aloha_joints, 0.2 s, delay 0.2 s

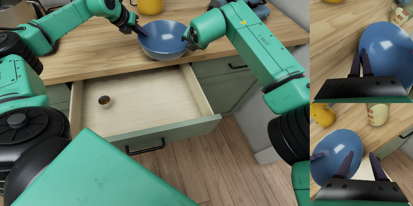R joints 82 -11 -70 43 -132 57 55, 615 197 996, 64 34 -69, 14 -94 -32, 50. L joints 68 75 -69 70 -78 48 2, 596 402 972, 65 -16 -74, 14 -93 32, 5. Torso joints 746. Camera 113 40 1364, 45 29 -84, 54 -84 0
[1.184, 1.307, -1.209, 1.220, -1.357, 0.840, 0.042, 0.07, 1.426, -0.197, -1.215, 0.758, -2.311, 0.987, 0.966, 0.62, 0.746]

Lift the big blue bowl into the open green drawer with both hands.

[1.185, 1.307, -1.210, 1.221, -1.361, 0.837, 0.047, 0.00, 1.412, -0.292, -1.182, 0.548, -2.296, 0.886, 0.847, 0.62, 0.746]
